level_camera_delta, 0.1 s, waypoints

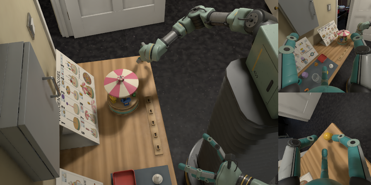R 1 1327 1169, -21 76 61, 25 64 -72, 46, tips 0 -31 147, 27 16 147, -27 15 146. L 162 955 391, -78 25 58, 49 -34 80, 142, tips 0 82 147, 71 -41 147, -71 -41 147. Base. Camera 1406, -2 82 57, 100 2 0

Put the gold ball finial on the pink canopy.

R495530515499501500499t500501500i500500500m500500500 L500500500500500500500 B500500500
